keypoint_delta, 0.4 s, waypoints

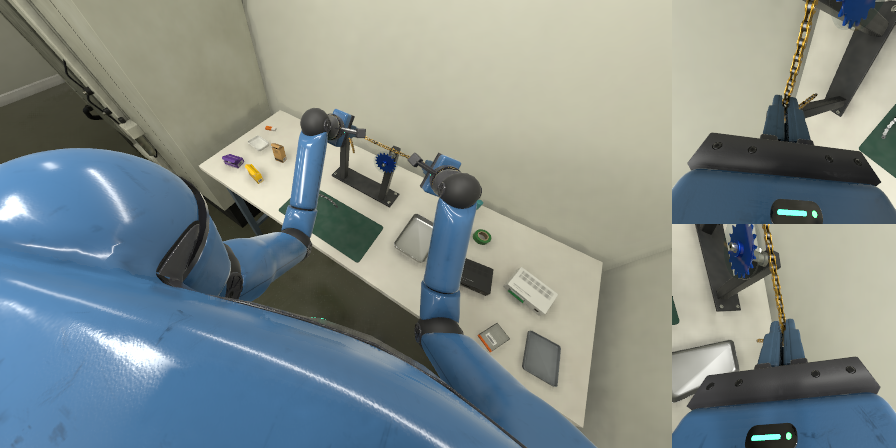R 272 476 490, 9 52 85, 34 -82 47, 8. L 57 483 662, 49 57 66, -34 82 -46, 8. Camera 810, 0 85 52, 100 0 0

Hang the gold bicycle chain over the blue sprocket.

R465591524512491506516507494 L524589480518490493502505493
